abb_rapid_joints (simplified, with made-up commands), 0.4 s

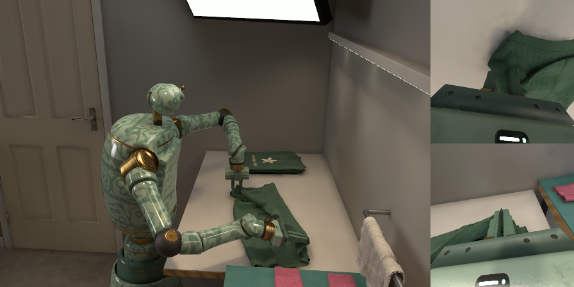R joints 51 46 -52 95 8 -36 -109, 697 -264 899, 95 17 -26, 17 -98 1, 7. L joints 105 48 -111 124 108 -88 21, 413 199 846, 0 1 -100, 99 16 0, 22. Torso joints 255. Base. Camera 575 -1563 1708, -14 93 -33, 99 14 -1
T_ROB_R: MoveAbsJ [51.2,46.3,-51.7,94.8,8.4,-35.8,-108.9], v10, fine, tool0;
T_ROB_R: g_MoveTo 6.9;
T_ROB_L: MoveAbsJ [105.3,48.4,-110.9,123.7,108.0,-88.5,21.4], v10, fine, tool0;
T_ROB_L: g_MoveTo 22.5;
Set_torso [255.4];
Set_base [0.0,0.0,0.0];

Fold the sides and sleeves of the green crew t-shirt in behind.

T_ROB_R: MoveAbsJ [51.2,46.3,-51.7,94.8,8.3,-35.8,-108.9], v10, fine, tool0;
T_ROB_R: g_MoveTo 4.1;
T_ROB_L: MoveAbsJ [104.6,48.5,-111.0,123.7,106.9,-87.9,21.5], v10, fine, tool0;
Set_base [0.1,-0.1,0.0];
